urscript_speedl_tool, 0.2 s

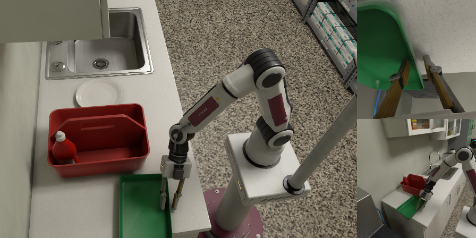R 86 1163 517, -9 83 -56, 98 17 10, 32. Camera 1190, 8 79 61, 99 -10 0

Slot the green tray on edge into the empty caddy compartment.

speedl(in_tool([0.001, 0.000, 0.003, 0.00, 0.00, 0.00]), a=5)
rq_move(255)
